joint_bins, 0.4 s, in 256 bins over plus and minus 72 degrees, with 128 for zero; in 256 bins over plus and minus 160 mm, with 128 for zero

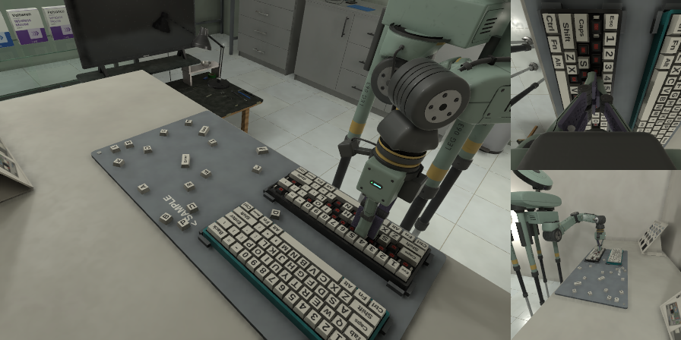R joints -94 108 81 124 -110 -88 -128, 562 190 51, 0 0 -100, 99 14 0, 0. Torso joints 618. Camera 949 334 440, -51 -59 -62, -79 60 8

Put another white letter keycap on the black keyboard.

143 129 125 122 126 124 120 55 128
